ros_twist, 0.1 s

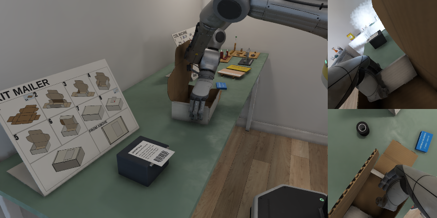R 605 -90 878, 13 83 -54, -2 -54 -84, 27, tips 15 29 134, 25 72 136, 7 72 135, -11 72 131. L 576 107 820, 0 0 -100, -4 -100 0, 28, tips 15 -28 134, 25 -72 135, 7 -72 135, -11 -73 131. Base. Camera 405 978 1282, 30 -84 -45, -94 -33 0

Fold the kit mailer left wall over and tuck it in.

right_twist: {linear: {x: 0.000, y: 0.000, z: 0.000}, angular: {x: 0.00, y: 0.00, z: 0.00}}
right_gripper: {position: 0.039}
right_thumb: {thumb_x: 0.000, thumb_y: 0.000, thumb_z: 0.000}
right_index: {index_x: 0.000, index_y: 0.000, index_z: 0.000}
right_middle: {middle_x: 0.000, middle_y: 0.000, middle_z: 0.000}
right_ring: {ring_x: 0.000, ring_y: 0.000, ring_z: 0.000}
left_twist: {linear: {x: -0.011, y: 0.006, z: 0.004}, angular: {x: 0.00, y: 0.00, z: 0.00}}
left_gripper: {position: 0.025}
left_thumb: {thumb_x: -0.009, thumb_y: 0.017, thumb_z: 0.006}
left_index: {index_x: 0.000, index_y: 0.011, index_z: 0.000}
left_middle: {middle_x: -0.004, middle_y: 0.010, middle_z: -0.002}
left_ring: {ring_x: 0.000, ring_y: 0.014, ring_z: 0.001}
cmd_vel: {linear: {x: 0.000, y: 0.000}, angular: {z: 0.00}}
